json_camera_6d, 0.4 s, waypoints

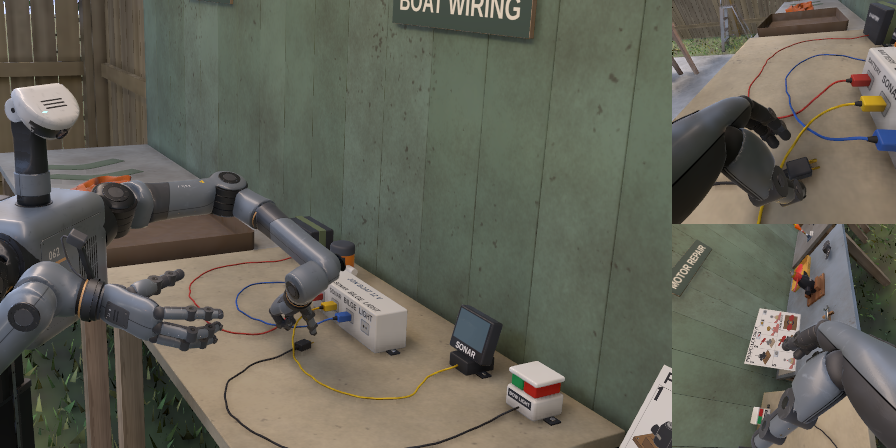R -216 113 1298, 78 -14 61, 58 54 -61, 96, tips 17 -13 122, 29 106 123, 6 107 125, -18 107 121. L -84 240 2006, 29 74 61, 79 18 -59, 54, tips 16 -11 124, 27 -82 125, 6 -82 125, -13 -40 67. Base. Camera 858, 3 -96 -28
{"right": {"position": [-0.216, 0.113, 1.298], "rotation": [0.242, -0.831, -0.501, 0.577, 0.538, -0.615], "gripper": 0.096, "thumb": [0.017, -0.013, 0.122], "index": [0.029, 0.106, 0.123], "middle": [0.006, 0.107, 0.125], "ring": [-0.018, 0.107, 0.121]}, "left": {"position": [-0.084, 0.240, 2.006], "rotation": [0.545, -0.646, 0.534, 0.788, 0.178, -0.590], "gripper": 0.054, "thumb": [0.016, -0.011, 0.124], "index": [0.027, -0.082, 0.125], "middle": [0.006, -0.082, 0.125], "ring": [-0.013, -0.040, 0.067]}, "base": [0.000, 0.000, 0.000]}

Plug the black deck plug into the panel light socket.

{"right": {"position": [-0.216, 0.112, 1.299], "rotation": [0.242, -0.832, -0.500, 0.577, 0.537, -0.615], "gripper": 0.096, "thumb": [0.017, -0.013, 0.122], "index": [0.029, 0.106, 0.124], "middle": [0.006, 0.107, 0.125], "ring": [-0.018, 0.107, 0.121]}, "left": {"position": [-0.085, 0.253, 2.002], "rotation": [0.497, -0.685, 0.532, 0.813, 0.153, -0.563], "gripper": 0.054, "thumb": [0.016, -0.011, 0.124], "index": [0.027, -0.082, 0.125], "middle": [0.006, -0.082, 0.125], "ring": [-0.013, -0.040, 0.067]}, "base": [0.000, 0.000, 0.001]}
